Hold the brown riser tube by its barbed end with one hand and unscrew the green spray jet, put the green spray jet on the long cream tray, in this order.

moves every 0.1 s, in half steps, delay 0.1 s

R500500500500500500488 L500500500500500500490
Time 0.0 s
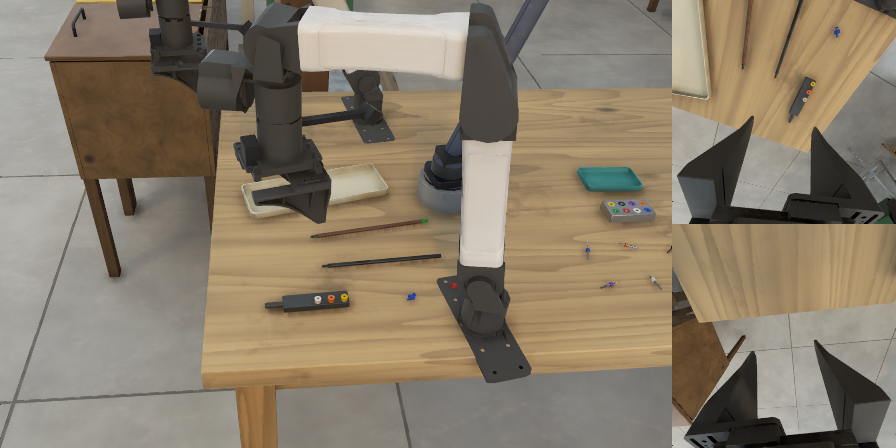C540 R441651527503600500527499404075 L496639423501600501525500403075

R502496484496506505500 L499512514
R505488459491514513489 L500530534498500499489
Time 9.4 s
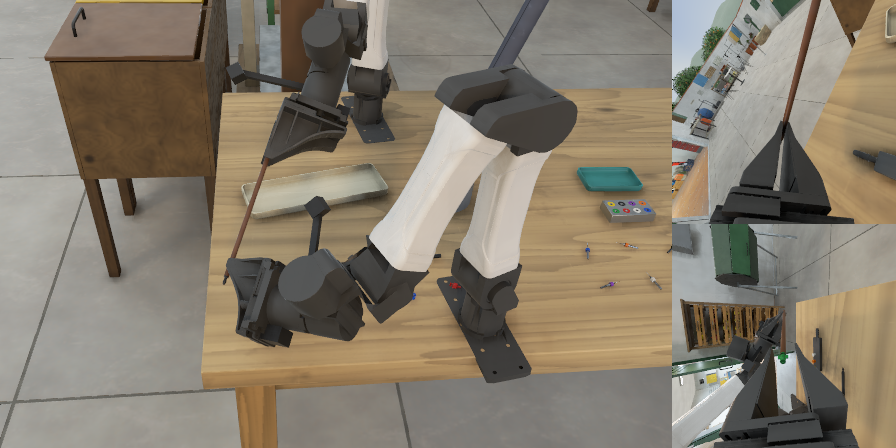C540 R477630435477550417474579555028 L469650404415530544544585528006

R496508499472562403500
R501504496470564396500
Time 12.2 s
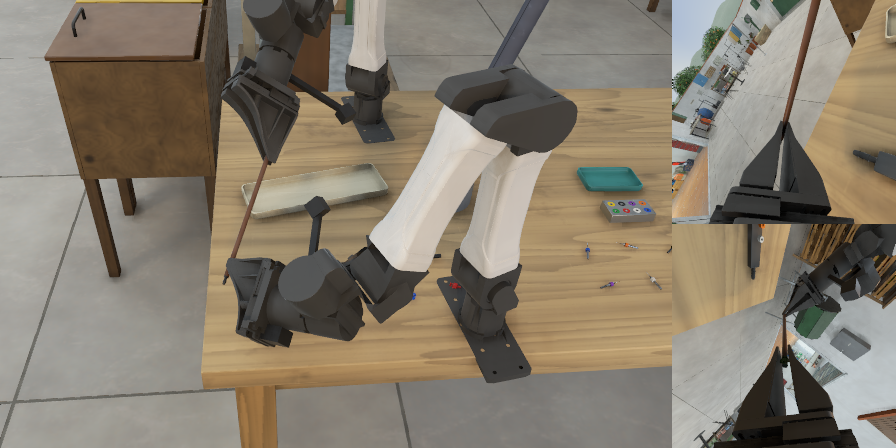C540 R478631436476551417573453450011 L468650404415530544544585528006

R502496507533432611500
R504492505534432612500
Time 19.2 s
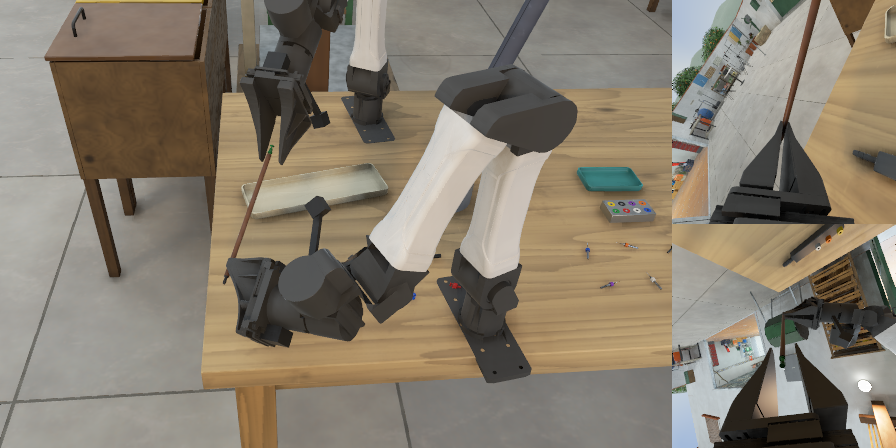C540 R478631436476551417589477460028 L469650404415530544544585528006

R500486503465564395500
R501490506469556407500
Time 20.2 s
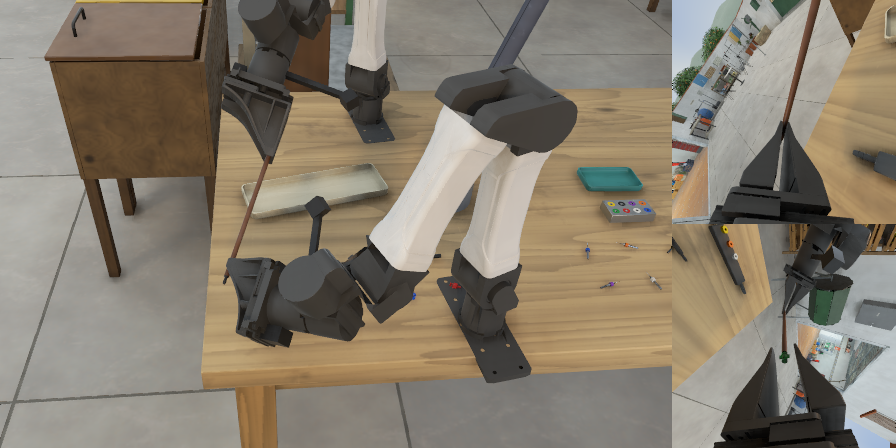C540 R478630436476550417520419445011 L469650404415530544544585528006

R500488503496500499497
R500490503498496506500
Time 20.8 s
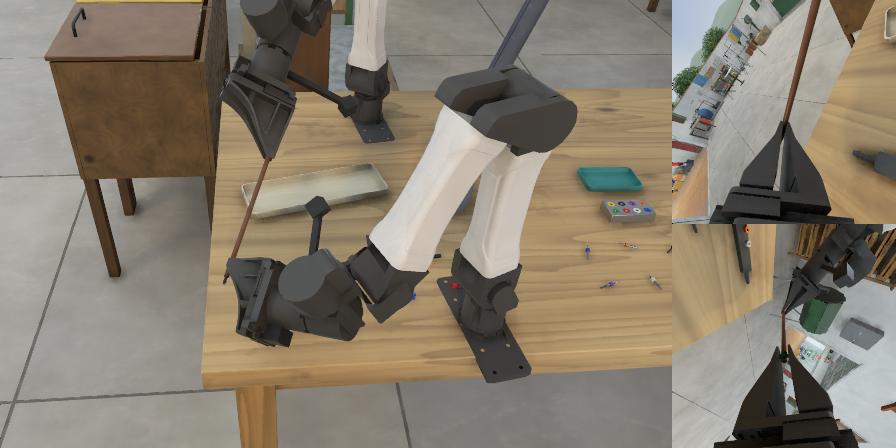C540 R478630436476550417559440447011 L469650404415530544544585528006

R500494500531440600500
R502484501530440601500
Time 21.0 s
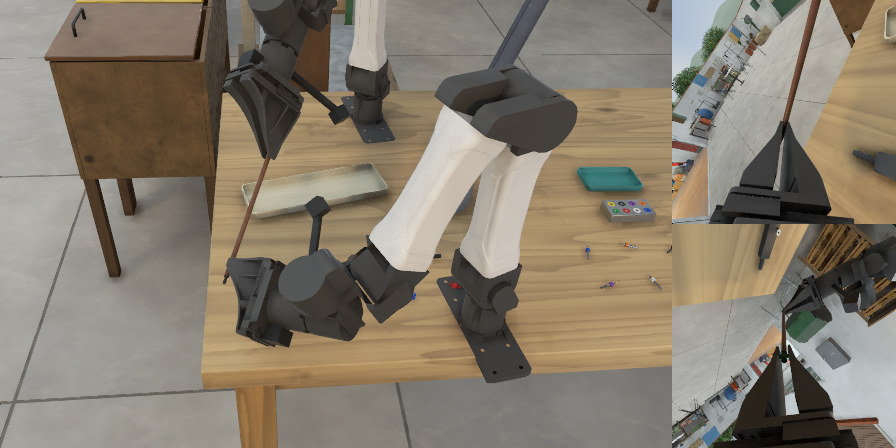C540 R478630436476550417584468456011 L469650404415529544544585528006

R500486503529440603500
R502492504528440600500 L498502493501496498500
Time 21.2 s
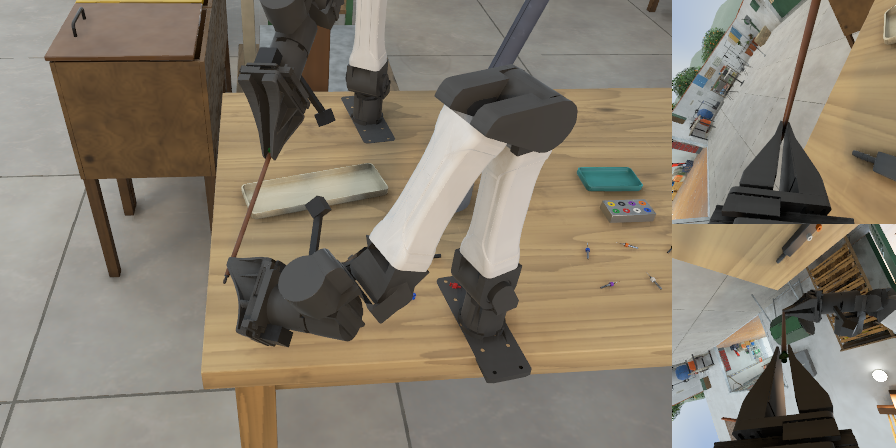C540 R478629436476550417596501473011 L469650404415529544544585528006

R503492502528440600500
R505492504527440602500
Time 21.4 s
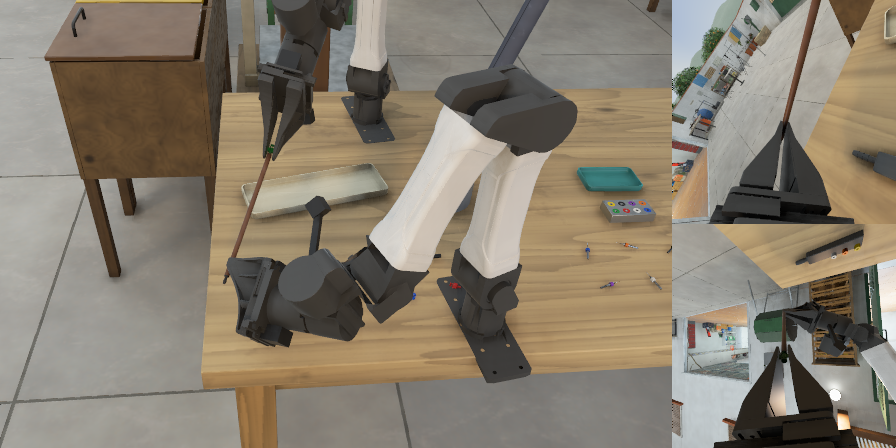C540 R477629436476550417594534493011 L469650404415529544544585528006

R505494504530440601500
R506494505528442600500
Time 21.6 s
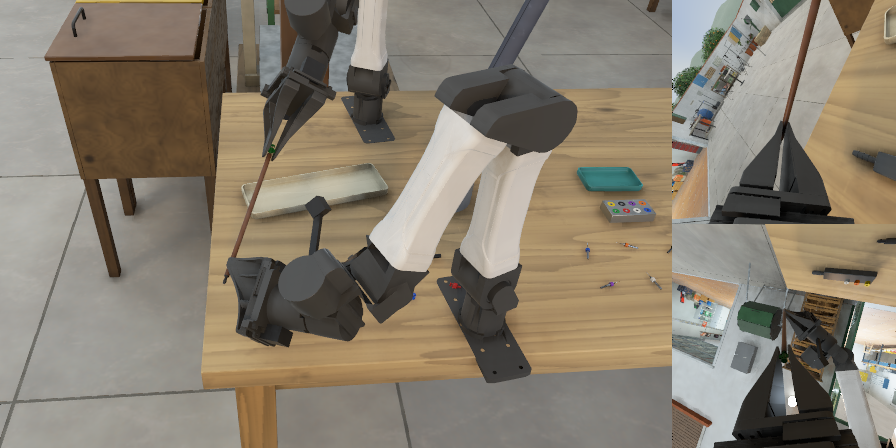C540 R478629436476549416577562514011 L469650404415529544544585528006

R506496505528442600500
R505496506529442599500
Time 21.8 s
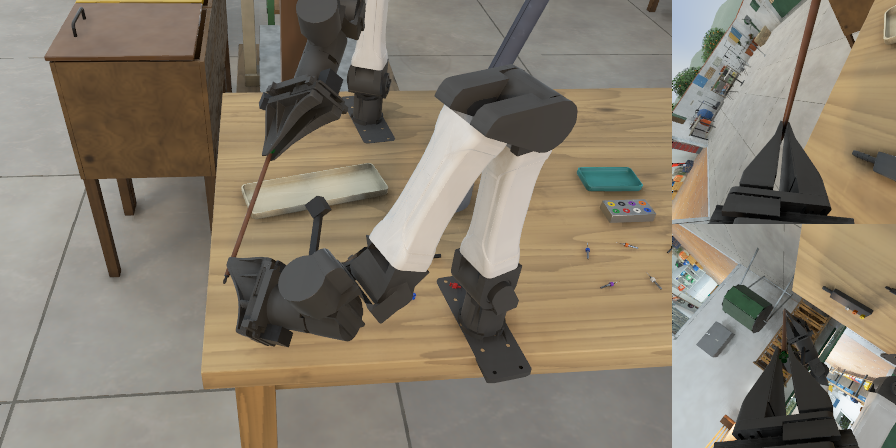C540 R478629436476549416549581533011 L469650404415529544544585528006

R502498507531442600500
R501500508529444596500
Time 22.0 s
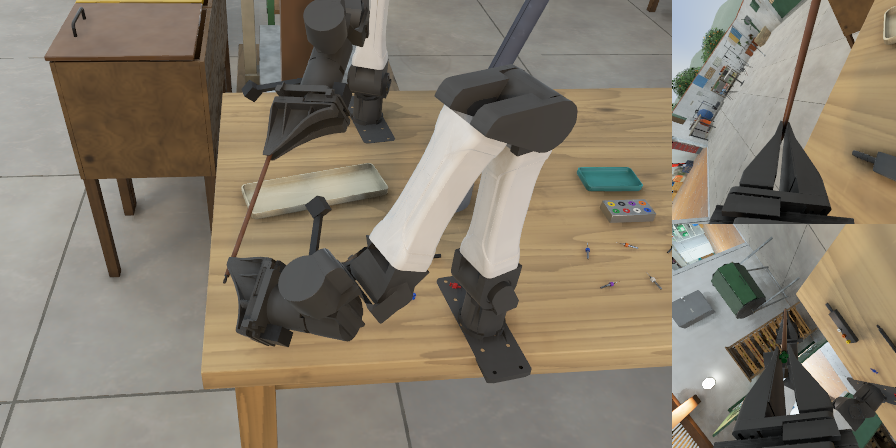C540 R478629436476549416513587547011 L469650404415529544544585528006

R501498508523456574500
R503500510514472548517
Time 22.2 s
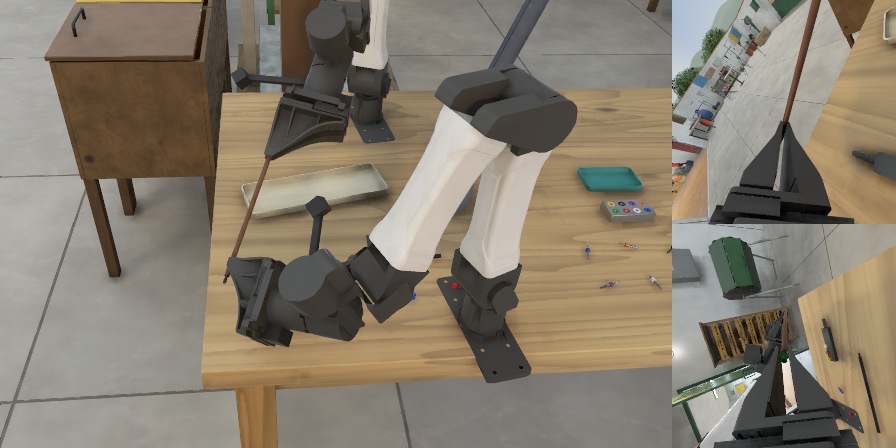C540 R478628436476549416482582553011 L469650404415529544544585528006

R501504508509486524500
R501508506505498504500
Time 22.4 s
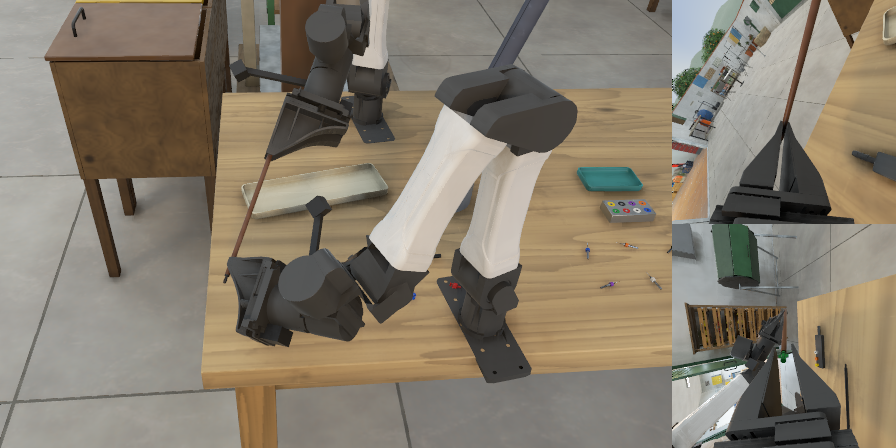C540 R478629436476550417471578555028 L469650404415529544544585528006

R499508502492522464500
R497510500481548424500
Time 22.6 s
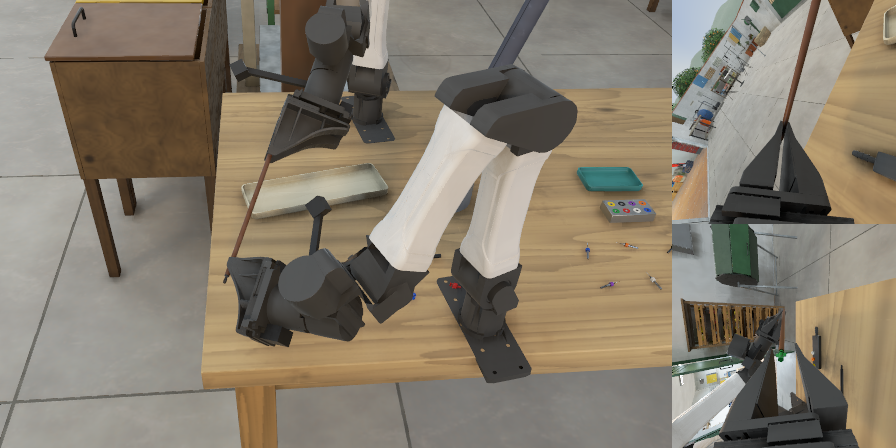C540 R478630437477551417479581555028 L469650404415529544544585528006

R495506496474564401500
R497504498472566393500
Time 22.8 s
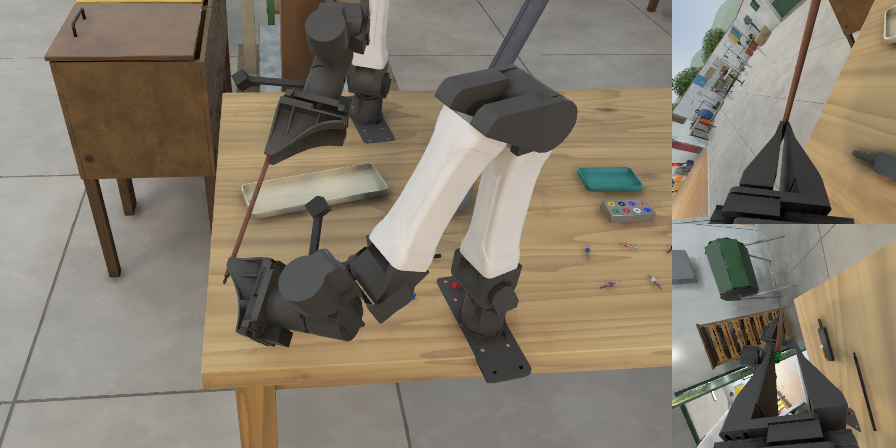C540 R478630436476551417516586548028 L469650404415529544544585528006

R498506499470568389500
R501504498470568389500
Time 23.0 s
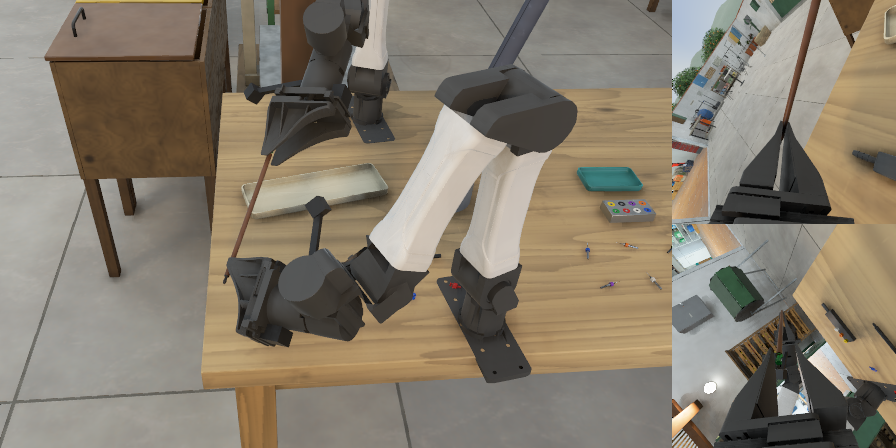C540 R478631436477551417554577533028 L469650404415529544544585528006

R498502499469570390500
R497500500469568390500
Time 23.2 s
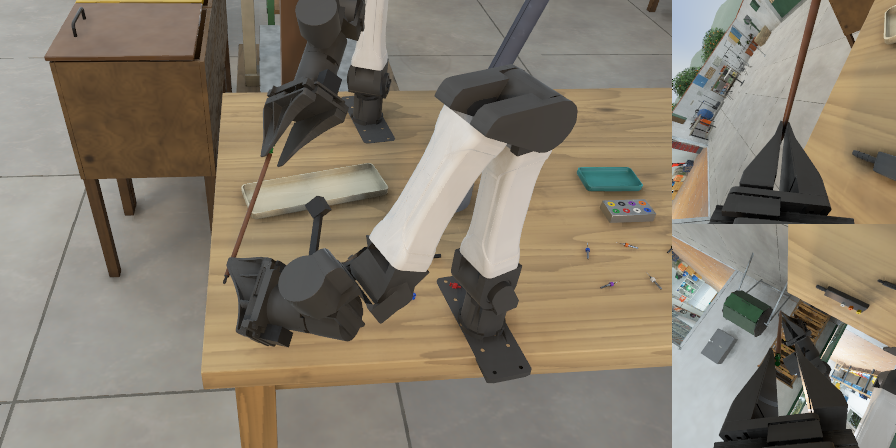C540 R478631437476551418583554510028 L469650404415529544544585528006

R497498498469568390500
R497498498469568390500
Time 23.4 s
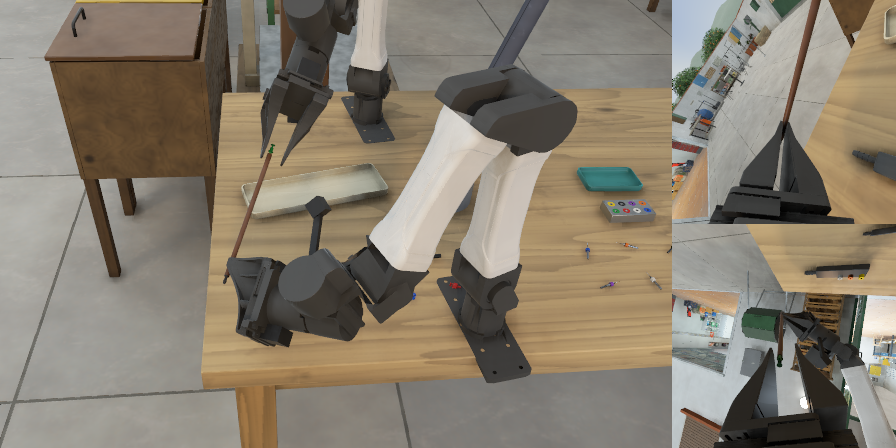C540 R478631437476551418597522486028 L469650404415529544544585528006

R498502499469568390500
R499502502466566391500
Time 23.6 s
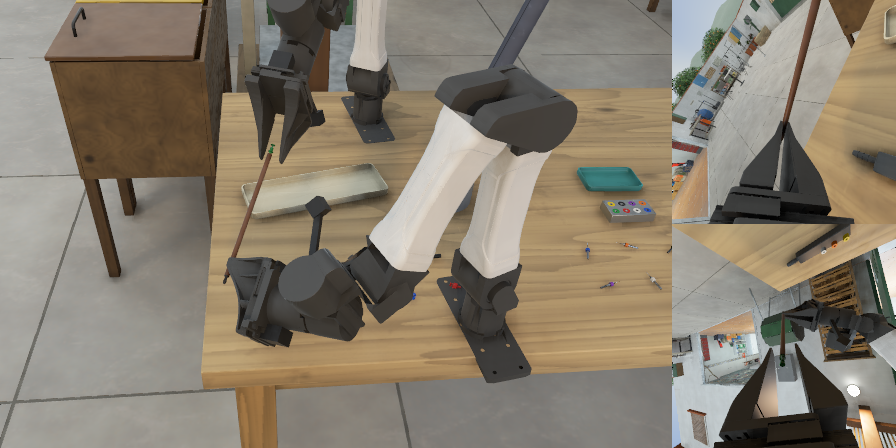C540 R478630437476551418592485464028 L469650404415529544544585528006

R499492502465566390500
R501488506465564395500
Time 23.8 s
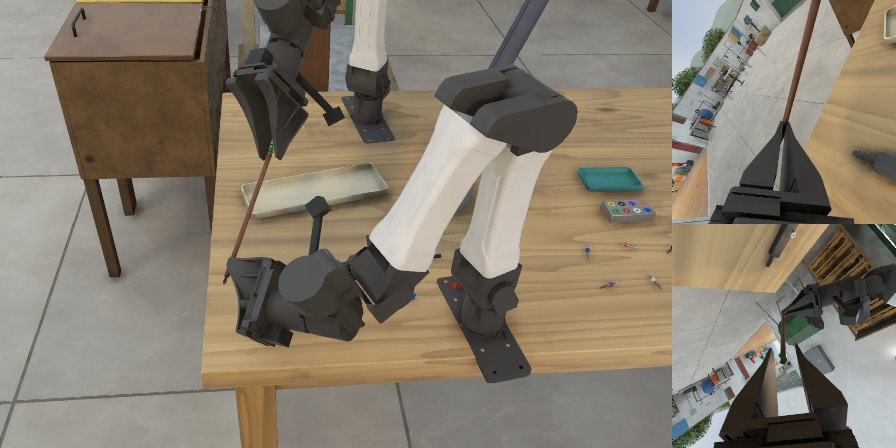C540 R477630436476550417571451450028 L469650404415529544544585528006

R504486508469556407500
R502486507475544427500
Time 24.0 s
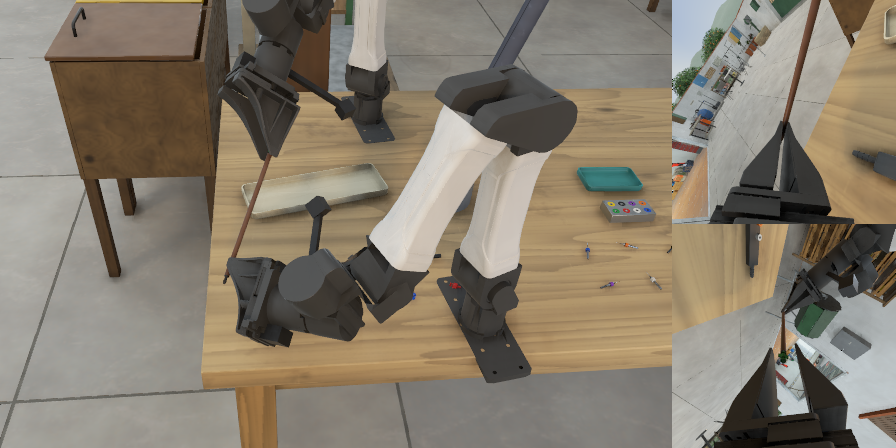C540 R478630437476551417541428444028 L469650404415529544544585528006

R500486503483526455500
hold
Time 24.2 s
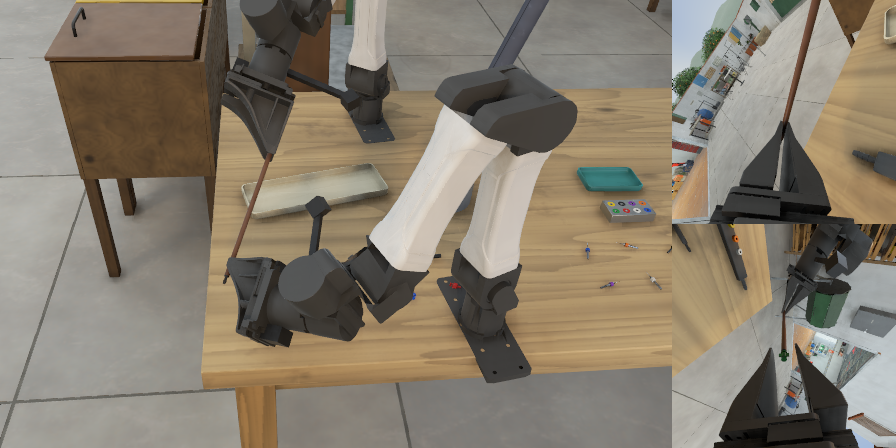C540 R478629437476551417521420444028 L469650404415529544544585528006

R500488503494502495500
hold
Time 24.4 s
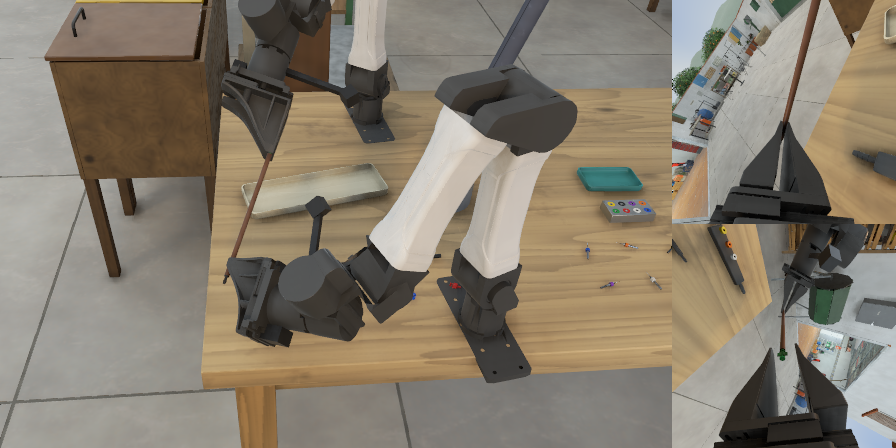C540 R478629437476551417519419445028 L469650404415529544544585528006

hold
R502492501497500500481
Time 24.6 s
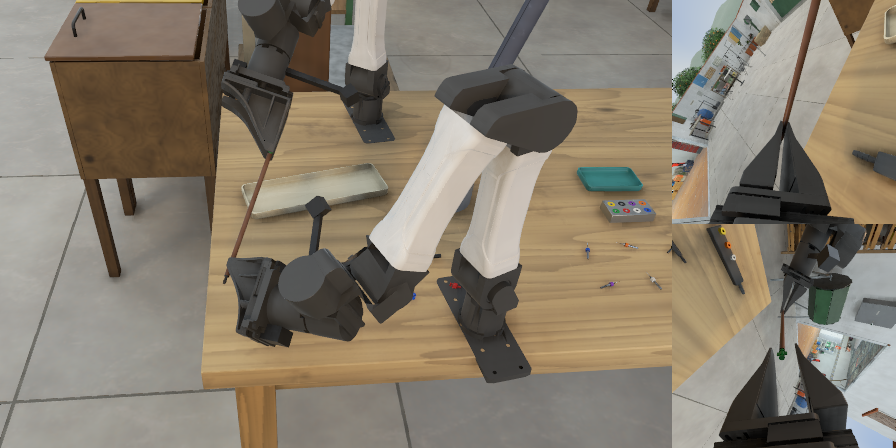C540 R478629437476551417519419445028 L469650404415529544544585528006

hold
hold
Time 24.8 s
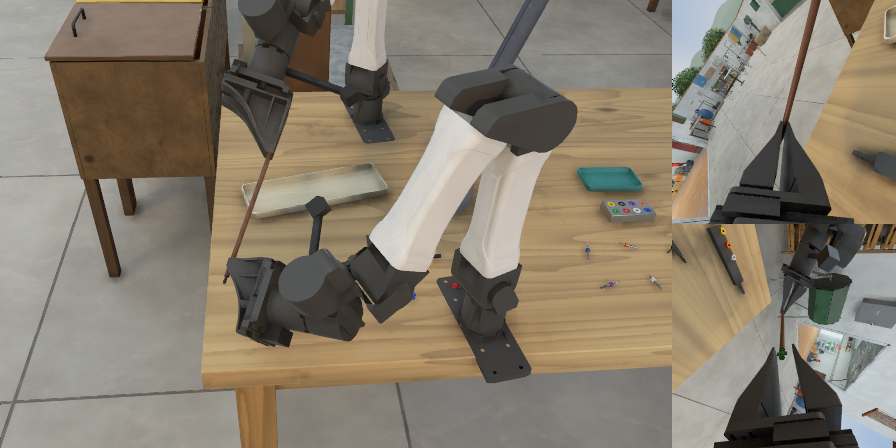C540 R478629437476551417519419445011 L469650404415529544544585528006

R500490503496500499497
R502492501498496506500
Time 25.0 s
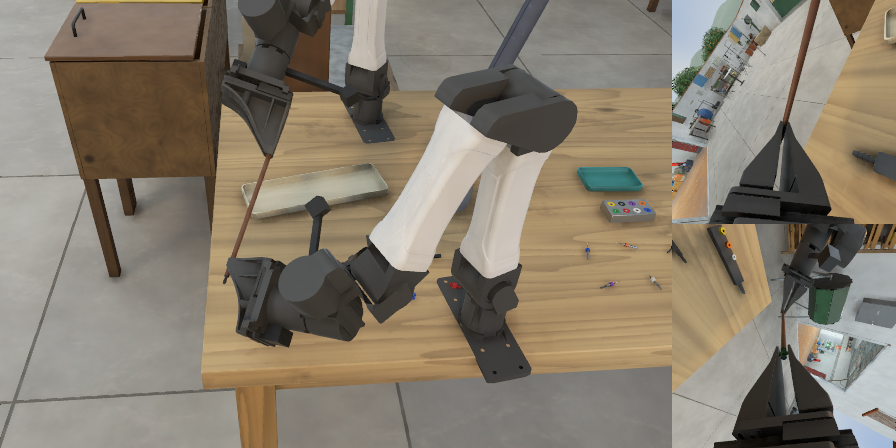C540 R478629437476551417519419445011 L469650404415529544544585528006

R501500498510478537500
R499508494522456571500
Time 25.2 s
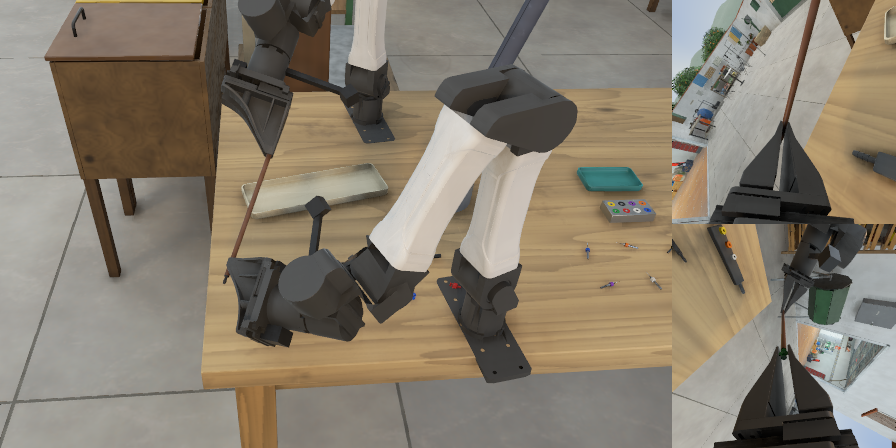C540 R478629437476550417527421445011 L469650404415529544544585528006

R496510495531444593500
R498508496534440599500
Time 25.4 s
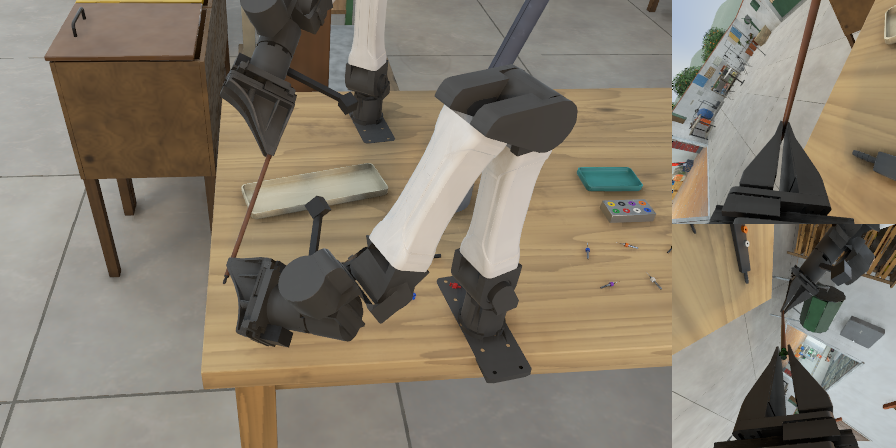C540 R478629437476550417558439446011 L469650404415530544544585528006

R504496498531438603500
R506488502530440601500
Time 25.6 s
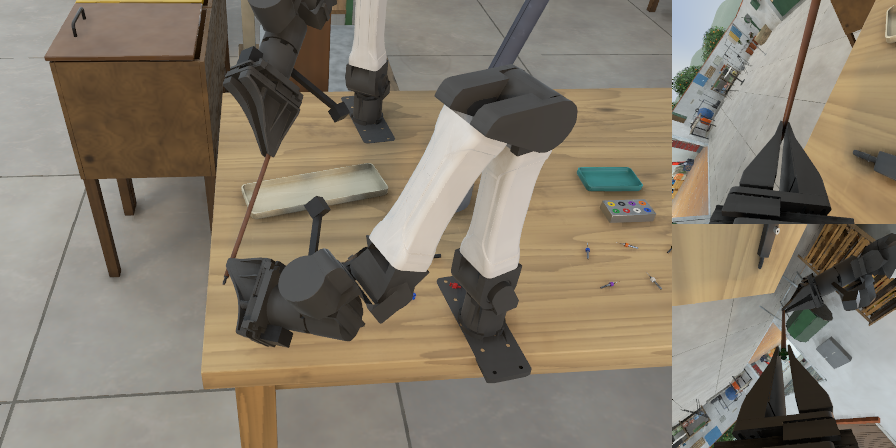C540 R478629437475550417584468456011 L469650404415530544544585528006

R506492502528440600500
R506496502528440600500
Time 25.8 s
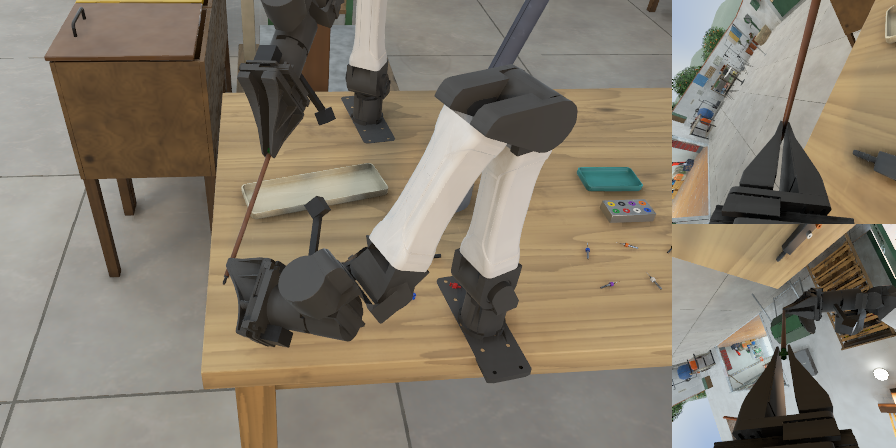C540 R478629437475550417596500472011 L469650404415530544544585528006

R508498503530438601500
R508498503531440600500
